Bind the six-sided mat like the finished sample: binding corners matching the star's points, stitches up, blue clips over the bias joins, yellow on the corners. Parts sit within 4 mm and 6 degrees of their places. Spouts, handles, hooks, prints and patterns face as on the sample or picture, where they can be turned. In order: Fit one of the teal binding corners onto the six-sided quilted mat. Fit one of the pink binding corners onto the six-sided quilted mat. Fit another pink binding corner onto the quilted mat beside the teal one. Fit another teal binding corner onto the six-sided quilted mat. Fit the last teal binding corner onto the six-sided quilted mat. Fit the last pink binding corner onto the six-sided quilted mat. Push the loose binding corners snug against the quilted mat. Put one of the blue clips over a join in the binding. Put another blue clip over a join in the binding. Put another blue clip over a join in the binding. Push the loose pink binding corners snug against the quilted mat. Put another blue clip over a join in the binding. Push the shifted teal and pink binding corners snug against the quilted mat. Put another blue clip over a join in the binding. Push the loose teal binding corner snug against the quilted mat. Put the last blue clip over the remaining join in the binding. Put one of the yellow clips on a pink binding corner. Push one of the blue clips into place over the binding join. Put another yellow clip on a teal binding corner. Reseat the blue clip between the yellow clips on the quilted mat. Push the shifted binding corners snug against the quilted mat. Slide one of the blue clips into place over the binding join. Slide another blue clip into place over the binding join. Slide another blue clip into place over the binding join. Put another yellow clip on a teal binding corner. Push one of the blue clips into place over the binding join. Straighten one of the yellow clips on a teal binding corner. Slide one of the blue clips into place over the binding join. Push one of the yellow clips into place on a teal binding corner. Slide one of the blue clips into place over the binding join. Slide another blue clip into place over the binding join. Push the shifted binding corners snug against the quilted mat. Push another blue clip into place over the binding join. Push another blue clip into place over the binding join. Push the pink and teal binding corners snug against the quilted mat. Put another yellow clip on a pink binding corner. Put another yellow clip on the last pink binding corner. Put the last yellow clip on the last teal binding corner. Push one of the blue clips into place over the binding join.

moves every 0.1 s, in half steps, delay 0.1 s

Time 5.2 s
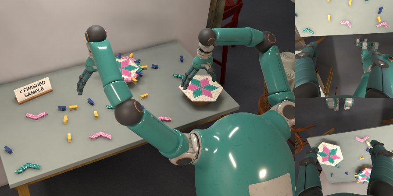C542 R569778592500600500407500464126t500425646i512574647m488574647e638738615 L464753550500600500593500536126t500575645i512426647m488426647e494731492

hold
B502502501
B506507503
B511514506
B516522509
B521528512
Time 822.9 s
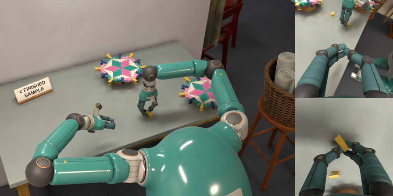C542 R516833604500600500409500459000t500493645i512510647m488505646e591777615 L479811562556559558578487438000t500506645i512497646m488497646e423764458

R564464556501526502500e573476501 L582486592e454552641
R577464567499532503500e588474498 L593490588
R584462571499534503500 L604492578
R586460574499536503500 L611498567
R586458574501536502500 L616496560
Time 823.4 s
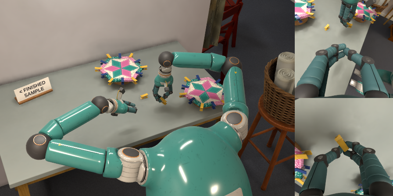C542 R536823621497600500401497487000t500493646i512510647m488505646e613772614 L504809584556559558578487438000t500506645i512497646m488497646e417776498

R588466575500536500500 L618500554e542514648
R588472575499538503500 L616500555
R589484577499538503500e562494480 L616502558
R590494579499538503500e555492479 L616504558502500499500
R588500578499538503500 L614508559
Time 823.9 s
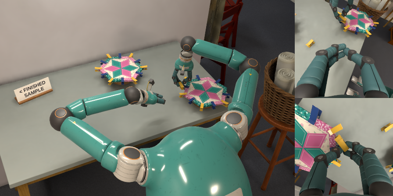C542 R560817642495600500402495522000t500493646i512510647m488505646e630770609 L536809599556559558578487439000t500506645i512497646m488497646e434780535

R589502577501538502500 L612508564
R590502579501538502500 L611510567e603508585
R590502579499538503500 L609512566503500501500e604504571
R590506579499538503500 L610512568e611508563
R587512576499536503500 L606516570e612508551
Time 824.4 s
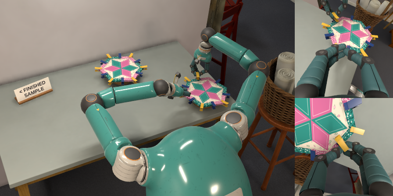C542 R584818663493600501416493554000t500493646i512510647m488505646e637771606 L565811616556559559578488438000t500506645i512497646m488497646e462782557

R578522569498532501500 L604520571e610512540
R564526554498528501500 L595522567e610514531
R543528533500520500500 L577530554502500499500e590520519
R524522514503512501500 L553534539e565520510
R509518495 L525536521
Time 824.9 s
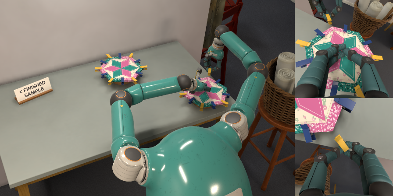C542 R599823675492600502430493571000t500493646i512510647m488505646e636774607 L588817630556558559578488438000t500506645i512497646m488497646e485785564

R499514485 L507536508
R495506487500500500500 L499530503
L499532498
L499532498
R501502502 L501532497
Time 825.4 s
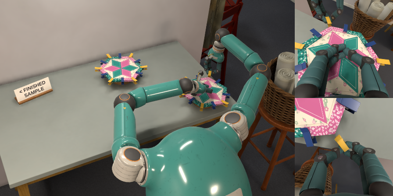C542 R599826672492600502431492572000t500493646i512510647m488505646e639774605 L589821632557556560578488438000t500507645i512497646m488499644e489789564

Lm500499502
hold
hold
hold
R502502504
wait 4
R498502496501502502500
R497504490504504503500 Lm500498502
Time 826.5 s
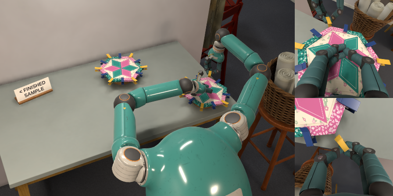C542 R599826672492600502431492572000t500493646i512510647m488505646e640774605 L589821632557556560578488438000t500507645i512497646m488499644e489789564

R497502486504504503500 Lt500499499
R498502483
R496500480
R494500476
R493500474498500501500
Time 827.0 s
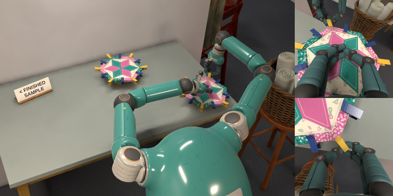C542 R598826668490599505433490573000t500493646i512510647m488505646e644773602 L589821632557556560578488438000t500507644i512497646m488500643e489789564

R494502476
R497502486
R497502490t500501499
hold
hold
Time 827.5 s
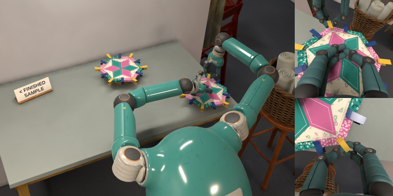C542 R597825664490599505433489574000t500494645i512513648m488505646e647773600 L589822632557556560578488438000t500508644i512498646m488501642e489789564

hold
hold
Lt500499500m500496504
hold
hold
Lt500499499m500495503
hold
hold
Lm500495504
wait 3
Ri500490496
R499502498t500501500i500495499
R501502502t500499500i500501500m500501500
R502502504t500498500i500502500m500502500
Rt500497500i500503500m500503500 Lt500499500m500495504
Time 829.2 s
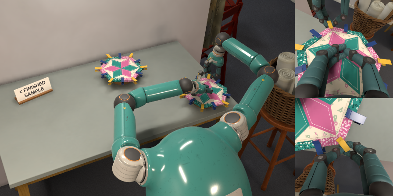C542 R597825665490599504433490573000t500494645i512513648m488505646e646773601 L589822632557556560578488438000t500508644i512498646m488501642e489789564

R500502504t500496500i500504500m500505500
R501502506t500489500i500508499m500509500
R503502510t500487500i500505499m500510501
R504502516t500491500i500502499
R505502522m500505501
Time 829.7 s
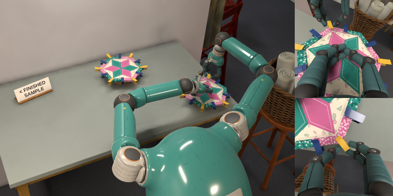C542 R598826666490599504433490573020t500481645i512520647m488516646e645773602 L589822632557556560578488438000t500508644i512498646m488501642e489789564

R507502526
R508502527
R506502524i500499500 Lm500495504
R503502514
hold
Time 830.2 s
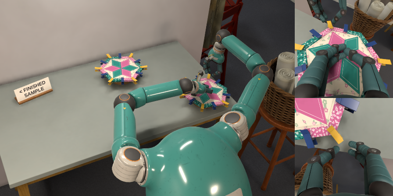C542 R599825672490599504433490573021t500480645i512519647m488518647e641774604 L589822632557556560578488438000t500508644i512498646m488501642e489789564

hold
R496492502t500497500i500503500m500504500 L501502497
R490480499500502500500 L496476493e498474501
R480468493500506500500 L480458476498504501500
R465462485499512498500e488480502 L462452450498510501500
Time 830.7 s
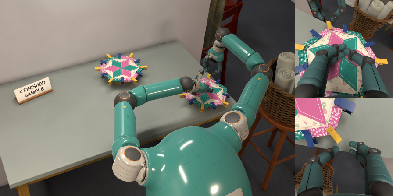C542 R597822671490599504434490575026t500478645i512521647m488521647e641773604 L588817630557558558577488438000t500508644i512498646m488497646e487785564

R438474474496518497500 L443462424496518502500t500495498i500504499m500503499
R417490465496524497500 L432468405498524501500t500485492i500512494m500511494e393480471
R403502459496530497500 L427482394498528501500t500482490i500514493m500514493e389488462
R391500454496534497500 L426492392498530501500t500490494i500508496m500508496e391496454
R388502454496534497500 L432502400497528499500t500498499i500502499m500502500e403502450
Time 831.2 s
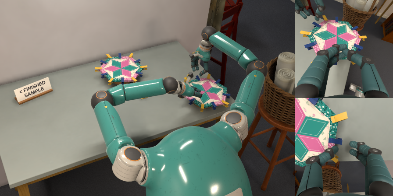C542 R578818663493600504450493587027t500477645i512522647m488522647e635771607 L573810608566559547565488425000t500504643i512500645m488499644e466781558

R388504454496534497500 L442510413497524499500t500503501i500498501m500497501e417510452
R390512453496534497500 L460514440499518498500t500503501e444512464
R390520453496536497500 L476516463499512498500e467512477
R391522454496534497500 L489510483e485508490
R389524455496534497500
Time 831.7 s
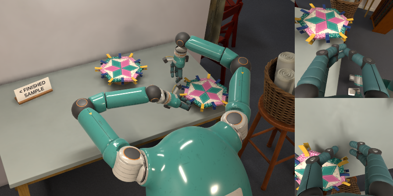C542 R545821649497600502483498598027t500477645i512522647m488522647e613771614 L561813591573559535551487415000t500508644i512498646m488496645e447784548

R392526456498534496500e409506508
R395526457498534496500e408504502 Lm500501500
R408526461499530498500e418508499
R423528467499524498500e432512496 Lt500499500
R450522479500516500500 Li500501500m500501500
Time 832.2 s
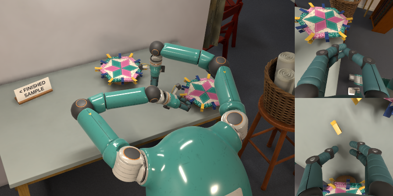C542 R519828638500600500511500599027t500477645i512522647m488522647e590774614 L561813591573559535551487415000t500508644i512498646m488497645e447784548

R475518491500508500500 Lm500501500
R492512498
R499506498
Lt500499500m500502500
hold
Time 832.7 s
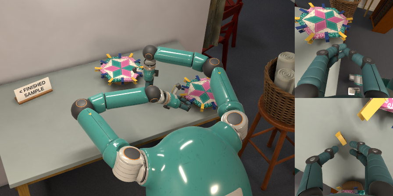C542 R515831637500600500514500599027t500477645i512522647m488522647e587775614 L561813591573559535551487415000t500507644i512498646m488497646e447784548

hold
hold
R500500500
R499498498
hold
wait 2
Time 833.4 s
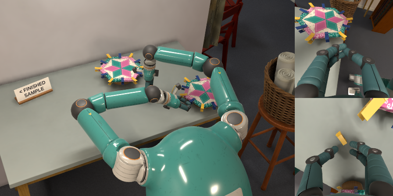C542 R515831637500600500514500599027t500477645i512522647m488522647e587775614 L561813591573559535551487415000t500507644i512498646m488498646e447784548

hold
hold
hold
R498510501498502501500
R496518500498504501500
R496530500
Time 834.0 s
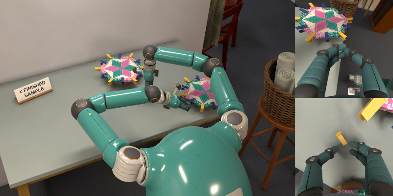C542 R515832637500600500515500599027t500477645i512522647m488522647e587776614 L561813591573559535551487415000t500507644i512498646m488498646e447784548

R498534501500502500500
R500530500
R500520500
R500510500
hold
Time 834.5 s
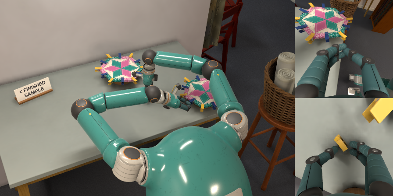C542 R515839637500600500517500599027t500477645i512522647m488522647e587779615 L561813591573559535551487415000t500507644i512498646m488498646e447784548

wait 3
Rt500503500i500496500m500497500
Rt500504500i500494500m500495500
Rm500495500
Rt500504500i500494500m500495500
Rt500504500i500494500m500495500
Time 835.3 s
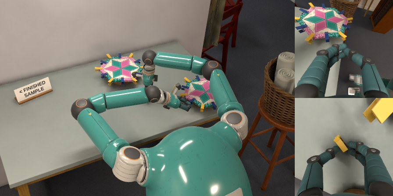C542 R515839637500600500517500599019t500481645i512517647m488518647e587779615 L561813591573559535551487415000t500507644i512498646m488498646e447784548

Rt500504501i500494500m500495500
Rt500504501i500494500m500495500
Rt500504500i500494500m500495500
Rt500506500i500494500m500495500
Rt500506500i500494500m500495500
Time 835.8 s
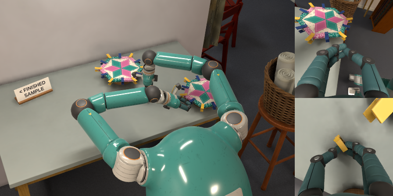C542 R515839637500600500517500599006t500487646i512509647m488511647e587779615 L561813591573559535551487415000t500507644i512498646m488498646e447784548

Rt500506500m500495500
Rt500502499i500497499m500499500
Rt500505497i500494497m500498498
Rm500498498
Rt500507497i500492497m500496498
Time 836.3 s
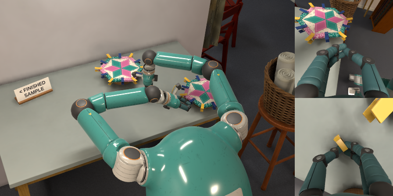C542 R515839637500600500517500599000t500490646i512508648m488506646e587779615 L561813591573559535551487415000t500507644i512498646m488498646e447784548

hold
Rm500498500
hold
hold
hold
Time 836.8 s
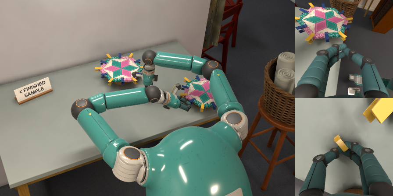C542 R515839637500600500517500599000t500491645i512508648m488503645e587779615 L561813591573559535551487415000t500507644i512498646m488498646e447784548

hold
hold
hold
hold
hold
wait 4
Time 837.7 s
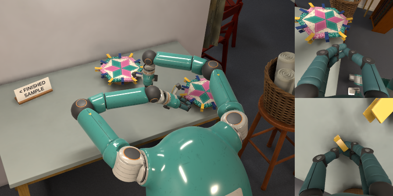C542 R515839637500600500517500599000t500491645i512508648m488503645e587779615 L561813591573559535551487415000t500507644i512498646m488498646e447784548

hold
hold
Rt500504499
hold
hold
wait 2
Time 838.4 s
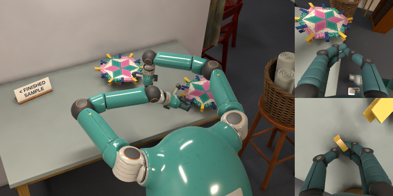C542 R515839637500600500517500599000t500491646i512508648m488503645e587779615 L561813591573559535551487415000t500507644i512498646m488498646e447784548

hold
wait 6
Ri500491496
hold
hold
hold
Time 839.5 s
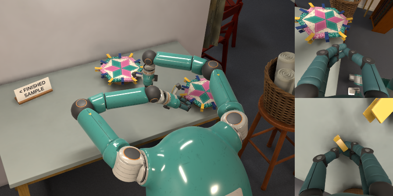C542 R515839637500600500517500599000t500491646i512508648m488503645e587779615 L561813591573559535551487415000t500507644i512498646m488498646e447784548

hold
hold
hold
hold
hold
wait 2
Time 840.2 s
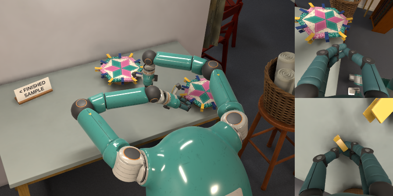C542 R515839637500600500517500599000t500491646i512508648m488503645e587779615 L561813591573559535551487415000t500507644i512498646m488498646e447784548

hold
R500490500
R502478499
R514468501
R533466503502502499500
R561462503e562474505
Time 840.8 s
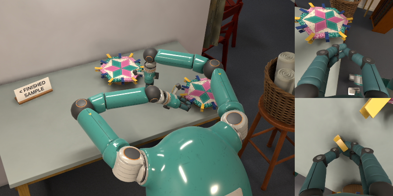C542 R517834637500600500517500599000t500491646i512508648m488503645e588777615 L561813591573559535551487415000t500507644i512498646m488498646e447784548

R584460504503502501500e585472502
R604456507503504501500e605472496
R612454505503504501500e608476489
R613452507503504501500e608476480
R613456507503504501500e606478472 L501498502
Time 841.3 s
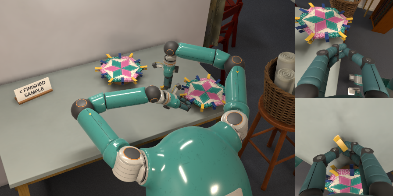C542 R545821639499600503520497598000t500491646i512508648m488503645e617769613 L561813591573559535551487415000t500507644i512498646m488498646e447784548

R617472507502504499500e603488467 L505496509
R620486508503504501500e599490460 L512488518
R623498509503504501500 L527486538500502500500
R622502507504504500500 L540486558500504500500
R622502507 L552490579502504499500
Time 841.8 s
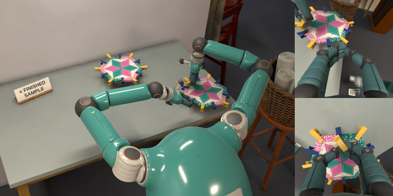C542 R577817640498600507524494597000t500491646i512508648m488503645e644767601 L566810599574559534550487414000t500507644i512498646m488498646e454783552

R622502507503502501500 L558496591502504499500
R622504507503504501500 L564506597502504499500e594512543
R622504507503504501500 L565514599503504501500e600516537
R622504507504504500500 L562524594503504501500e603526531
R620508508504504500500 L555532584502504499500e597534520
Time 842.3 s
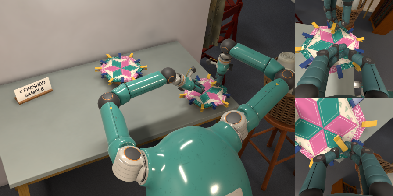C542 R610818642497599510527491596000t500491646i512508648m488503645e663766582 L583813623575558531546487412000t500507644i512498646m488498646e478787562

R609514507503504501500 L540540560e577532513
R587522505503504501500 L523544538502500499500e548528504
R554528503 L510542518e524524503
R522530499 L503532505
R498524496 L498526501
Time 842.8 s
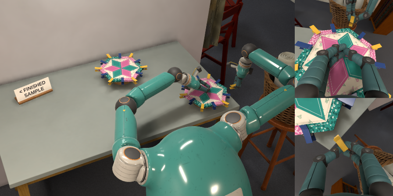C542 R629824643497599512529489595000t500491646i512508648m488503645e670765572 L590821633577557530544487411000t500507644i512498646m488499645e490794564

R485516494 L499532498
R486510496 L499532498m500499501
hold
hold
hold
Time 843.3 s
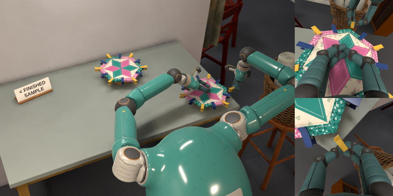C542 R627826642497599513529489595000t500491646i512508648m488503645e669765572 L590821633577555531545488411000t500508644i512499646m488501644e490795564

hold
Lm500497502
R500500504
hold
R500502504
Lt500499500
hold
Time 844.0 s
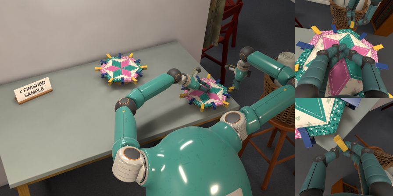C542 R627826643497599513529489595000t500491646i512508648m488503645e669765572 L590821633577555531545488411000t500508645i512499646m488501644e490795564

hold
R498500505501498502500
R496498509503498501500
R493498508503498501500
R490500503 Lm500497502
R485502497
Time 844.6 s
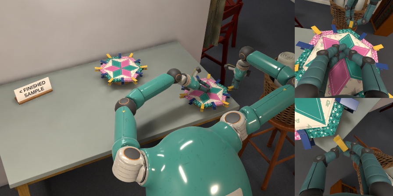C542 R626826644496599514528487595000t500491646i512508648m488503645e669765573 L590821633577555531545488411000t500508645i512499646m488501644e490795564

R482502496
R477500494
R474500494
R474500494
R469500494
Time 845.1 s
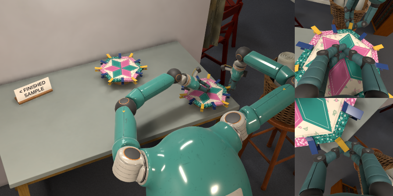C542 R622826642497599514529487595000t500493645i512510648m488503645e668765574 L590822633577556531545488412000t500508645i512499646m488501643e490795564

R472500495 Lt500499499m500496503
hold
hold
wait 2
Lt500499500
hold
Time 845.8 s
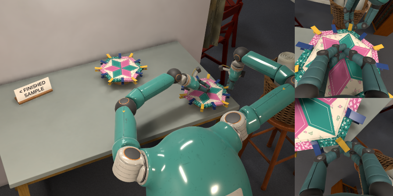C542 R619826641497599514529487595000t500493645i512511648m488503645e668765575 L590822633577556531545488412000t500508644i512499646m488501643e490795564

hold
Lt500499500
Lm500495503
hold
Rt500501500i500489496 Lt500500499
R494502501i500495498
R498502501t500499500i500501500m500501500
R501502502t500498500i500502500m500502500
Rt500496500i500503500m500503500 Lt500499500
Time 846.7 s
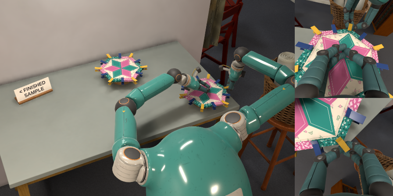C542 R619826641497599514528487595000t500493645i512512648m488504645e668765574 L590822633577556531545488411000t500509644i512499646m488501642e490795564

Rt500495500i500504500m500505500
R502502504t500489500i500508499m500511501
R507502505t500488500m500511501
R512502505t500492500i500504498m500509501
R517502507t500497500i500501499m500506501
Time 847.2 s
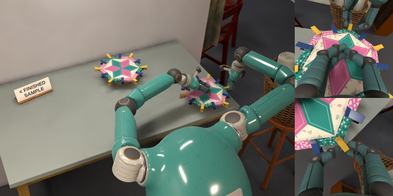C542 R621826642496599514528487595020t500480645i512519647m488515646e668765574 L590822633577556531545488411000t500509644i512499646m488501642e490795564

R523502508
R525500509
R525500509
R517502507i500499500
hold
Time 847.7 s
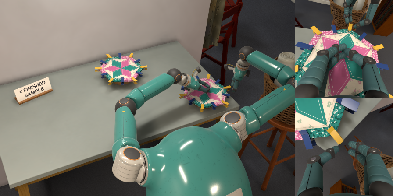C542 R626826643496599514528487595022t500480645i512519647m488518647e669765572 L590822633577556531545488411000t500509644i512499646m488500642e490795564

hold
hold
R501492502 L500506496
R501478502 L497484495m500496503
R501460502 L489470492
R500448500 L479464491
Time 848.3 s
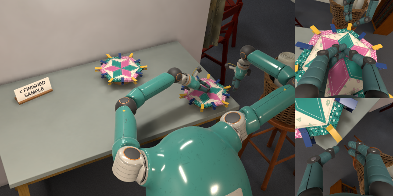C542 R627823644496599514528488595021t500480645i512518647m488518647e669764572 L589820632576557530545487411000t500508644i512499646m488497645e489793564

R497454499 L480472493
R498470501 L488478495m500500501
R500488500 L496488497
R500496500 Lt500499500m500501500
hold
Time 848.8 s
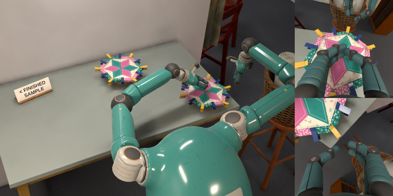C542 R627814644496599514528488595021t500480645i512518647m488518647e669764572 L586814631576558530545487411000t500508644i512499646m488497646e486790564

hold
Lt500499500m500501500
L500502500
hold
R499502498 L500504500m500502500
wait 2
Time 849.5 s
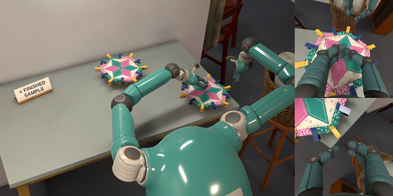C542 R626814644496599514528488595021t500480645i512518647m488518647e669764572 L586814631576558530545487411000t500508644i512499646m488497646e486791564

Lm500501499
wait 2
B500498500
B499493500
L500500500 B497486500
B495479500
